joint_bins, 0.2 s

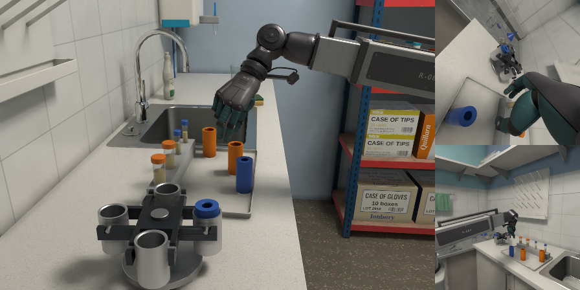R joints 10 100 71 32 -74 -80, 678 -13 172, 28 -13 -95, 46 89 1, 50, tips 15 15 122, 24 80 123, 6 80 123, -9 31 78, -18 32 70. Torso joints 680. Base. Camera 691 819 465, 2 -93 -37, -100 -2 0

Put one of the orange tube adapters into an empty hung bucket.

144 128 126 130 126 122 137 128 128 128 128 128 128 128 128 128 128 128 128 128 128 128 128 128 128 128
